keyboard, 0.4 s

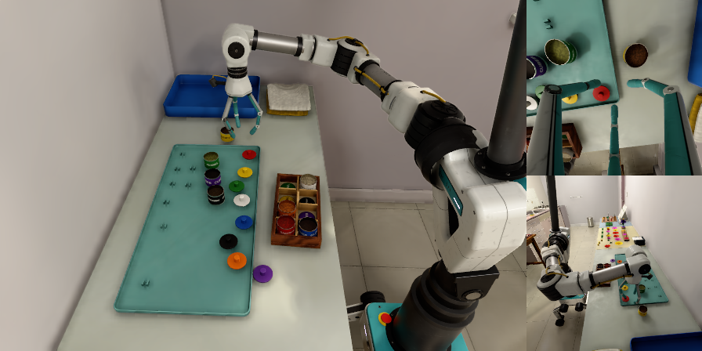R -73 672 976, 1 100 0, 67 -1 74, 59, tips 0 -36 200, 31 18 199, -31 18 199. Base. Camera 753, 0 67 74, 100 0 0

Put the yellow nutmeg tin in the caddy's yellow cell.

> a39 f13 w40 k1 x1
